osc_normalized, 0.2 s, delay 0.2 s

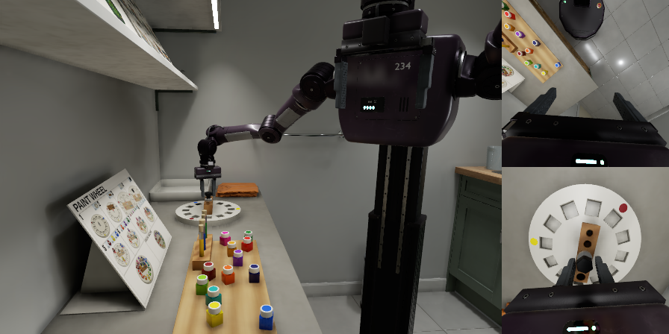R 79 -743 101, 0 0 -100, 87 -50 0, 37. L 490 82 486, 0 0 -100, 0 100 0, 110. Base. Camera 999 236 470, -77 -61 -18, -63 78 1

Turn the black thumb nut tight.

[0.000, 0.000, -0.002, 0.000, 0.004, 0.685, 0.33, 0.000, 0.000, 0.000, 0.000, 0.000, 0.000, -1.00, 0.000, 0.000, 0.000]
